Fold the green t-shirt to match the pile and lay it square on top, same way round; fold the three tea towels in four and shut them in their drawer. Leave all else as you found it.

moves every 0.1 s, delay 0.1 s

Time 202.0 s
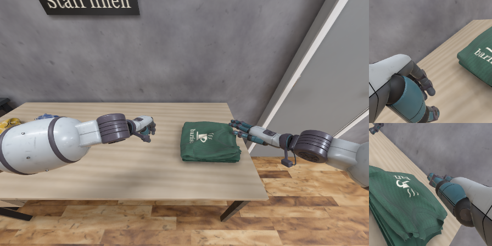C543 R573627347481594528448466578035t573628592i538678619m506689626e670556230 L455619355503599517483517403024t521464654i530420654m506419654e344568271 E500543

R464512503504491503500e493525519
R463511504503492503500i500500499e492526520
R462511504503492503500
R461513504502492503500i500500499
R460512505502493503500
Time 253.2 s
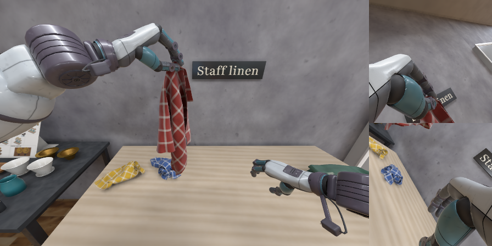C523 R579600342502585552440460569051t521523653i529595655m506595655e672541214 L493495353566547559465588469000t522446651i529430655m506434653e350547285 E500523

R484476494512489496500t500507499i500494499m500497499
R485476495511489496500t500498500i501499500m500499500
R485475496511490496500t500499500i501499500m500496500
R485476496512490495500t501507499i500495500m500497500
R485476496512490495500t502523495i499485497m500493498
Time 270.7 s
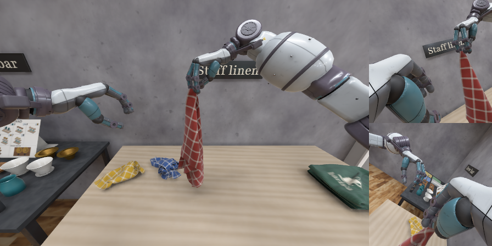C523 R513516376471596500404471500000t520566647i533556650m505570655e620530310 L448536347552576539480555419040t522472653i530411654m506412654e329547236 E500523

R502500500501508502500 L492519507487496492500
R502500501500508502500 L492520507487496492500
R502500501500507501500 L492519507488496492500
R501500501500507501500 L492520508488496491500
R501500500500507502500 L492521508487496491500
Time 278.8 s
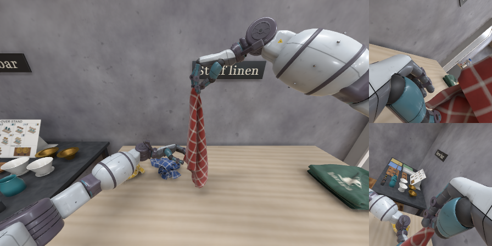C523 R514517377467594511412466532000t520566647i533556650m505570655e631529301 L500617394581521445444500417040t522472653i530411654m506411654e389604302 E500523

hold
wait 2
L500500499t500499500m500501500
L499501498t500495500i500504500m500504500
L498501498t500492500i500507500m500508500
Lt500490500i500510500m500510500
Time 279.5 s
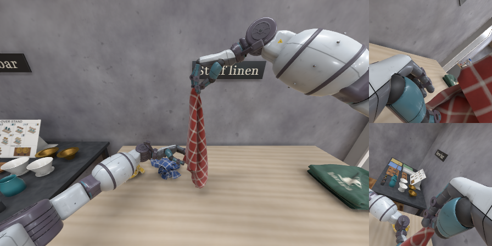C523 R514517377467594511412466532000t520566647i533556650m505570655e631529301 L500617393581521445444500417035t522469653i530414654m506414654e388605301 E500523

Lt500495500m500506500
L500500500t500493498i500504499m500501499
Lt499501500i500500501m500500501
Lt499499501i500502501m500504501
Lt500499501i500503501m500504501
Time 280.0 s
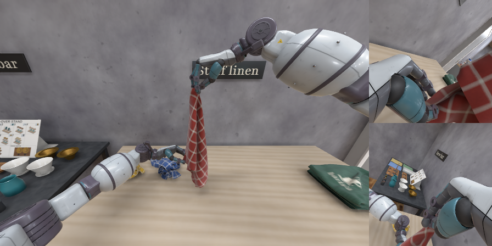C523 R514517377467594511412466532000t520566647i533556650m505570655e631529301 L500617393581521445444500417019t522461653i530421655m506421654e388605301 E500523

Lt500496500i500506499m500506499
Lt500495500i500507500m500506500
Lt500495500i500506500m500505500
Lt500496500i500505500m500505500
Lt500495500i500506500m500506500
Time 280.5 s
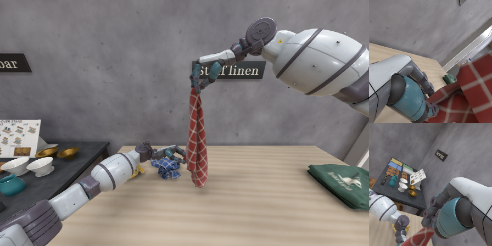C523 R514517377467594511412466532000t520566647i533556650m505570655e631529301 L500617393581521445444500417005t522456653i530430655m506430655e388605301 E500523

Lt500495500i500505500m500505500
Lt500495500i500505500m500505500
Lt500494500i500506499m500505500
Lt500493499
Lt501490497i500509497m500503498
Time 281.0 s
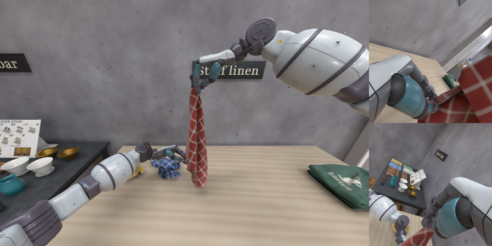C523 R514517377467594511412466532000t520566647i533556650m505570655e631529301 L500617393581521445444500417000t521453655i530434656m506437655e388605301 E500523

Lt502474490i499519492m501508495
Lt505461482i498528487m501512493
Lt505457479i497530485m501513493
hold
hold
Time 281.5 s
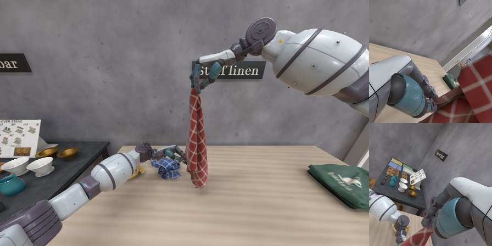C523 R514517377467594511412466532000t520566647i533556650m505570655e631529301 L500617393581521445444500417000t519450654i530436655m504440654e388605301 E500523

hold
hold
hold
hold
hold
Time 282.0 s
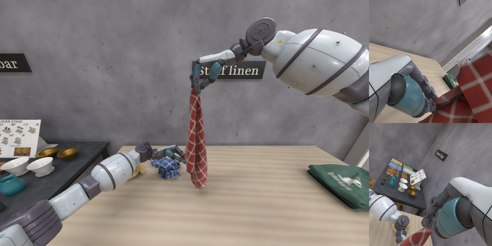C523 R514517377467594511412466532000t520566647i533556650m505570655e631529301 L500617393581521445444500417000t518450653i530437655m503439654e388605301 E500523

hold
hold
hold
hold
hold
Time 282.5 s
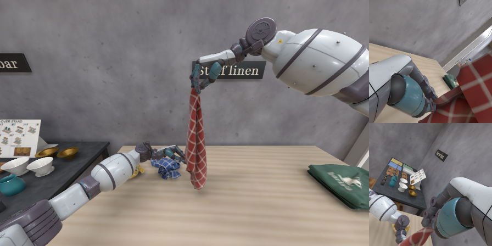C523 R514517377467594511412466532000t520566647i533556650m505570655e631529301 L500617393581521445444500417000t518449653i530438655m503439654e388605301 E500523

hold
hold
hold
hold
hold
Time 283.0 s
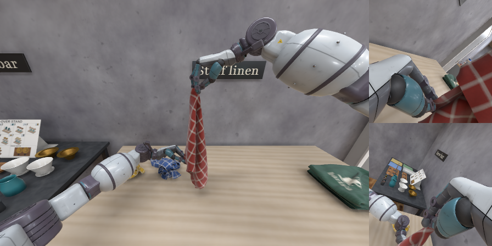C523 R514517377467594511412466532000t520566647i533556650m505570655e631529301 L500617393581521445444500417000t518449653i530438655m503439654e388605301 E500523

hold
hold
hold
hold
hold
hold
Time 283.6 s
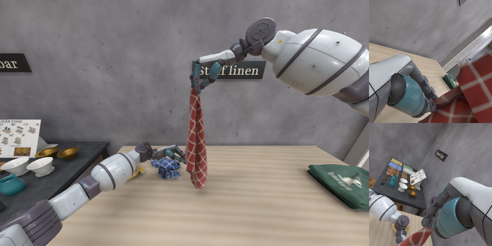C523 R514517377467594511412466532000t520566647i533556650m505570655e631529301 L500617393581521445444500417000t518449653i530438655m503439654e388605301 E500523

hold
hold
hold
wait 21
B494500500
B480500500
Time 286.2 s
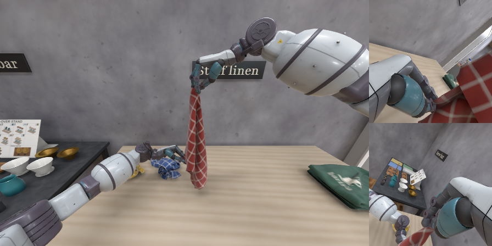C523 R514517377467594511412466532000t520566647i533556650m505570655e631529300 L500617393581521445444500417000t518449653i530438655m503439654e388605300 E500523

B465499500
B454499501
B452499501
B458499500
B473499500
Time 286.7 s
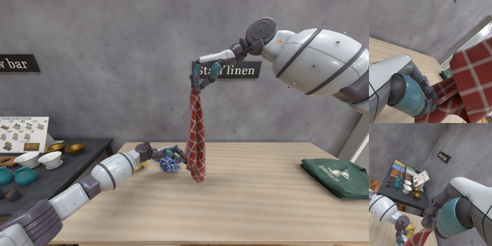C522 R514516377467594511412465531000t520566647i533556650m505570655e631530301 L500616394581521445444501417000t518449653i530438655m503439654e388605301 E500523

hold
hold
hold
hold
L500496496500500500500
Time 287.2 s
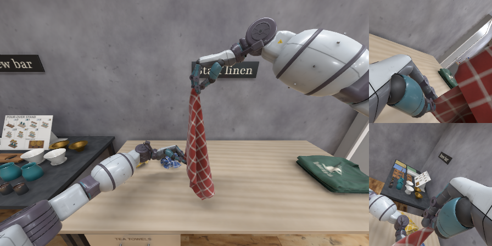C523 R514518377468594511412466532000t520566647i533556650m505570655e631529299 L500618393581521445444500417000t518449653i530438655m503439654e388604300 E500523

hold
hold
hold
hold
hold
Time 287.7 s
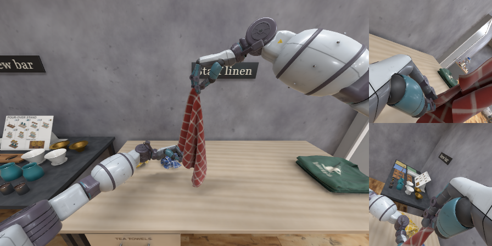C523 R514517377467594511412466532000t520566647i533556650m505570655e631529301 L500617393581521445444500417000t518449653i530438655m503439654e388605301 E500523

R500499498
R501499498 L499499498
R505501498 L495498497502499502500
R510503497 L490496496505498504500
R516505495500501501500 L483491493508498506500
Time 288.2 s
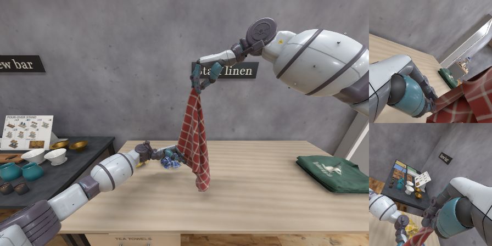C523 R516517377467594511412466532000t520566647i533556650m505570655e633530300 L498617393581523447445500416000t518449653i530438655m503439654e384603300 E500523

R521506493 L479489489510498507500
R524508491501501501500 L477486487511497508500
R525510491 L476486487512496509500e466478483
R524512492500501500500 L476485487512496510500
R523513492500501501500 L476485487512497509500
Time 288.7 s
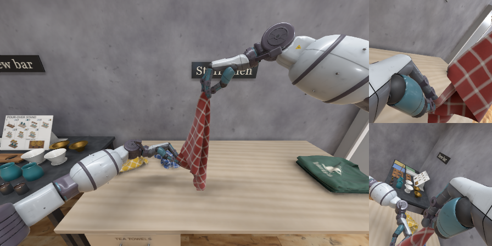C523 R527522373466593513413464533000t520566647i533556650m505570655e642535291 L486611387579545458449509414000t518449653i530438655m503439654e367593291 E500523

R523515493500501501500 L477486486512497509500
R523517493 L477484486512497509500
R522517492500501501500 L478482486512497509500
R521520492 L480484485512497509500
R520521493500501500500 L482484485512496510500
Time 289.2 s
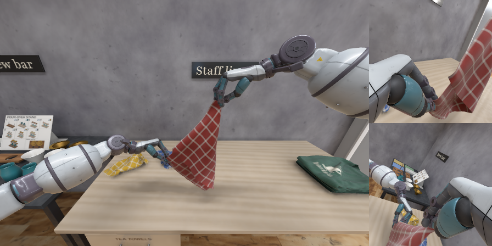C523 R539531369465592514414462534000t520566647i533556650m505570655e651542280 L474604381572566476453521414000t518449653i530438655m503439654e353582280 E500523

R518523493500501500500 L483483485512496510500e477472479
R517525493500501501500 L483483485512497509500e479474479
R516528492500501501500 L484483484512497509500
R515528493 L486483485512497509500
R514529493500501501500 L488483485512497509500
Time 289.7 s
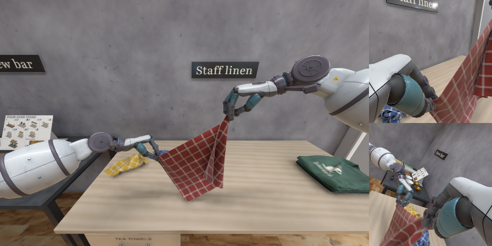C523 R549544365464592515415461536000t521567647i534556650m505570655e658548268 L464595373560580498454532417000t518448653i530438655m503438654e342569268 E500523

R512532495 L490484484512496509500
R509532495500501500500e509506481 L492483484512496510500
R507531496500501500500 L493485485511497509500
R507531495500501501500 L495485485511497509500
R506533495 L496486485511497509500
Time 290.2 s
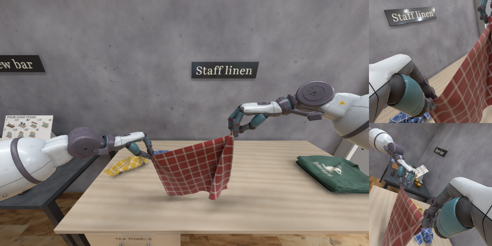C523 R554561362463591516417459537000t521567647i534556650m505570655e663553259 L459587366545587521453542422000t518448653i530438655m503439654e336562258 E500523

R505532495501501501500 L497486486510497508500
R503529495 L497488488509497507500
R502526495 L499489490508498507500
R501520497500501500500 L499492492507498506500
R501513498 L499495495505499504500
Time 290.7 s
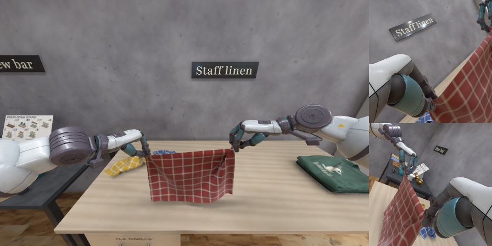C523 R556576360462591518418458538000t521568646i534556650m505570655e665556253 L457580360531587538451549428000t518448653i530438655m503438655e334560254 E500523

R500507499 L499498497
hold
L500500500
hold
R501499500
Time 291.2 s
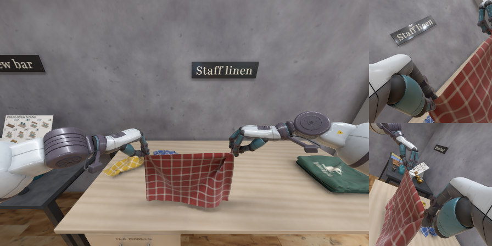C523 R555579359462591518418458538000t521568646i534556650m505570655e665556252 L457579359529587541450550429000t518448653i530438655m503438655e334560253 E500523

E500508
E500529
E500554
E500567
E500558
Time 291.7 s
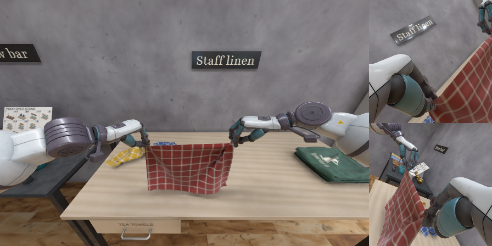C530 R556576360462591518418458538000t521568646i534556650m505570655e665553253 L457576359529587541450550429000t518448653i530438655m503438655e334557254 E500531

hold
hold
hold
hold
hold
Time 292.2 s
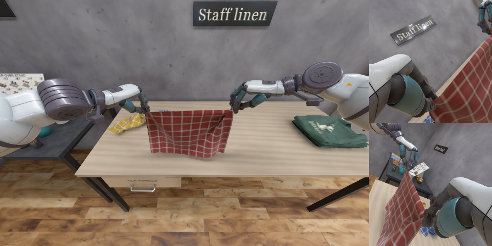C540 R555572361462591518418458538000t521568646i534556650m505570655e665550254 L457572361529587541450550429000t518448653i530438655m503438655e334553255 E500540

hold
hold
hold
hold
hold
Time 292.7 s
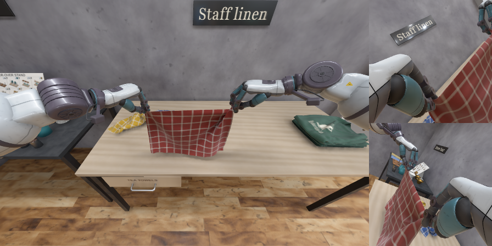C540 R555572361462591518418458538000t521568646i534556650m505570655e665550254 L457572361529587541450550429000t518448653i530438655m503438655e334553255 E500540

hold
hold
hold
hold
hold
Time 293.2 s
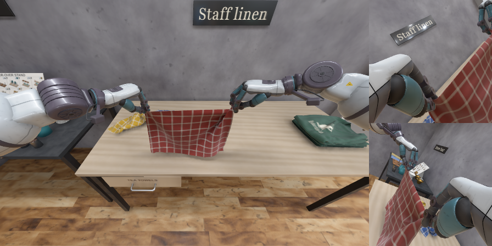C540 R555572361462591518418458538000t521568646i534556650m505570655e665550254 L457572361529587541450550429000t518448653i530438655m503438655e334553255 E500540

hold
R501504504500499500500 L500503504
R501508509500498500500 L499507509
R501512514500497500500 L499513514
R501515518500497500500 L499515517
